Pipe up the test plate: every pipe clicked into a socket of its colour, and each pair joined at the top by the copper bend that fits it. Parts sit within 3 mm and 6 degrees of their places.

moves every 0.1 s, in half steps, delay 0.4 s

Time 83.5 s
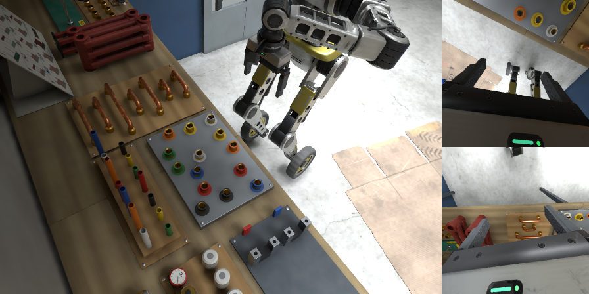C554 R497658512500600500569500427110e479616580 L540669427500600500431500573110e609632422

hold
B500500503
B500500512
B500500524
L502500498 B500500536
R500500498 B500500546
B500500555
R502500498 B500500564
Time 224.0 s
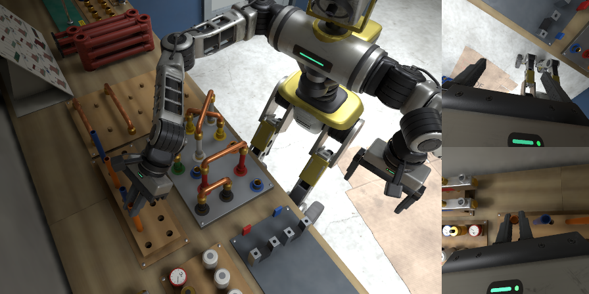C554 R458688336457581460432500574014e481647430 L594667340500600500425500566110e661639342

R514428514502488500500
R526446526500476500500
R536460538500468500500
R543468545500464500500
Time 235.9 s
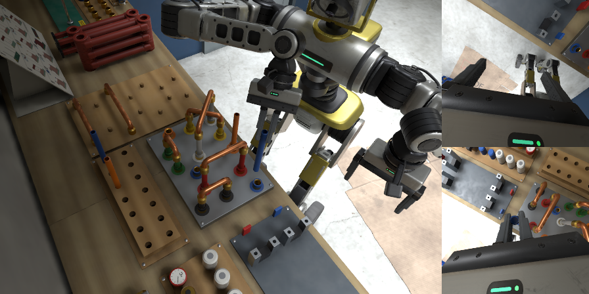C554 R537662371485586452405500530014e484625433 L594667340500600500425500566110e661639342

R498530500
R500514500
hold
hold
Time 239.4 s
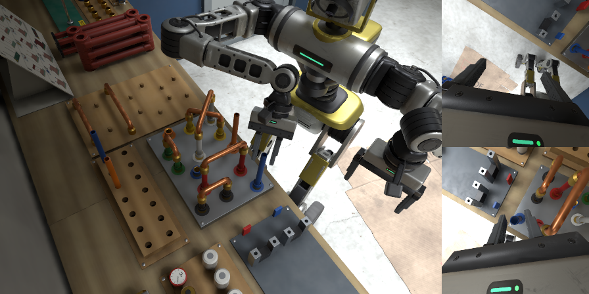C554 R538685371485587452405500530036e482636431 L594667340500600500425500566110e661639342

R471436506500502500500
R444456509502504498500
R415474511505508497500
R397484514506510499500
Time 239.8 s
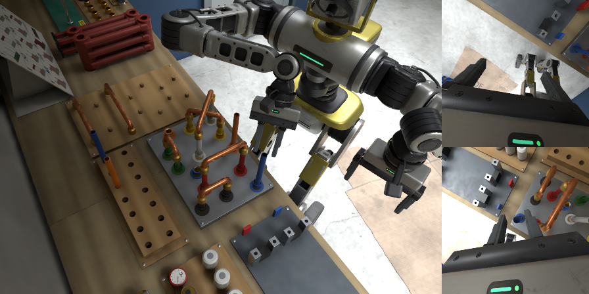C554 R538671371485587453405500530036e483629432 L594667340500600500425500566110e661639342

R390490517506510499500
R390496517504510499500
R388500515504510499500e469510568
R388502515506510499500e476508561
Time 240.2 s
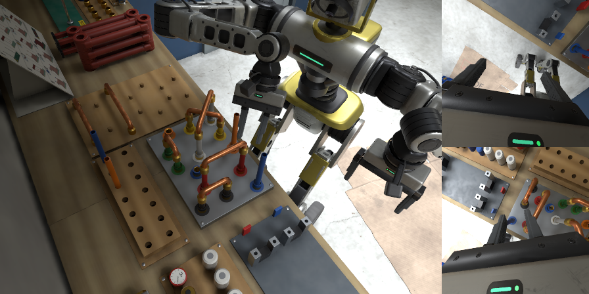C554 R524664373484588455406500534036e478628439 L594667340500600500425500566110e661639342

R390502517507510497500
R390506517507510497500
R388506517504510499500
R390508515504510499500
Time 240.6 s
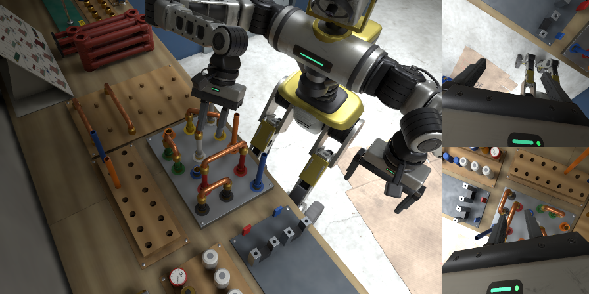C554 R497663378482590460409500541036e468632457 L594666340500600500425500566110e661639342

R390510515504510499500
R390512515504510499500
R390516517505510497500
R390518517507510497500
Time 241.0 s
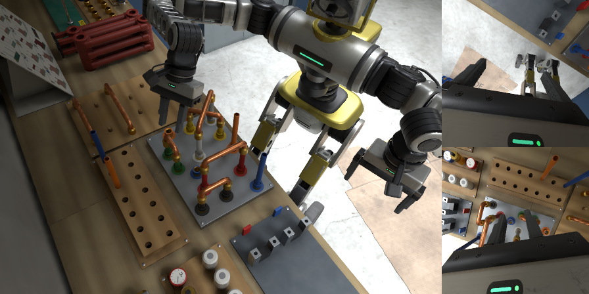C554 R474665381482592465412500548036e466636467 L594667340500600500425500566110e661639342

R390520515506510499500
R394524516504510499500
R405528513502510498500
R417530511502508498500
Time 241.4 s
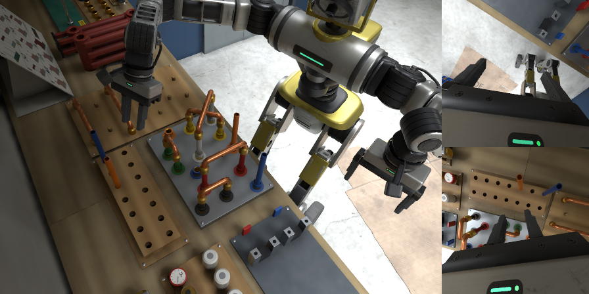C554 R450668385482594470416501554036e465638470 L594667340500600500425500566110e661639342

R444530507502506498500
R469528503502504500500
R490516500
R498504500
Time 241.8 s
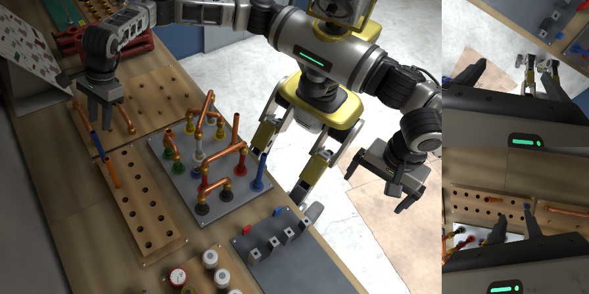C554 R429674388482595474420501559036e465640467 L594667340500600500425500566110e661639342

hold
hold
R502526498
R502550500
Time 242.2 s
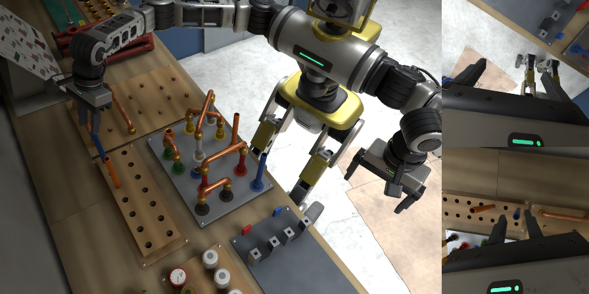C554 R425677389481595475421500561036e465642466 L594667340500600500425500566110e661639342

R500556500
R500544500
R500524500
hold
hold
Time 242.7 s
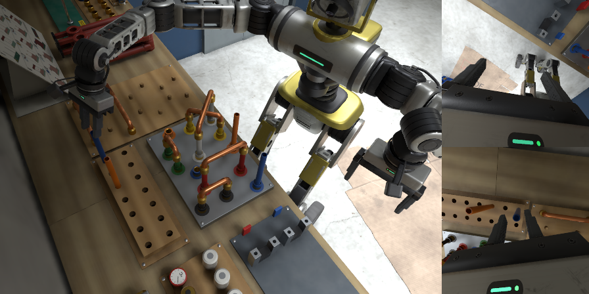C554 R426683389481595476421500561036e465644467 L594667340500600500425500566110e661639342

R500500500500500500464
hold
hold
hold
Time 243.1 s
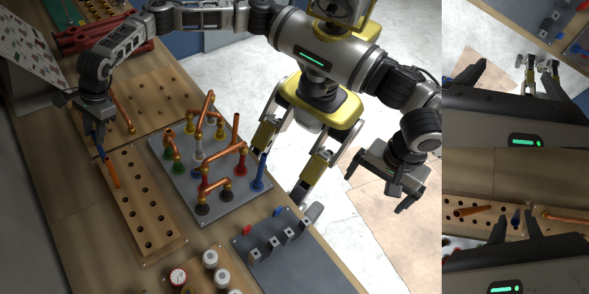C554 R425689389481595475421500561036e464646468 L594667340500600500425500566110e661639342

R500496500
R500472500
R502444498
R514424498
R529418498
